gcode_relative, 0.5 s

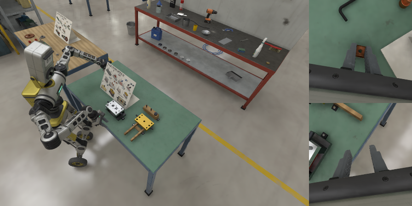R 459 -200 1009, 50 0 -87, 0 -100 0, 38. L 406 546 887, 56 3 -83, 5 -100 -1, 18. Base. Camera 736 -887 2108, 8 63 -77, 100 -5 7

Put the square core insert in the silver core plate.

T2 G91 G1 X0.2 Y0.0 Z92.9 A0.0 B0.0 C0.0 S0.3
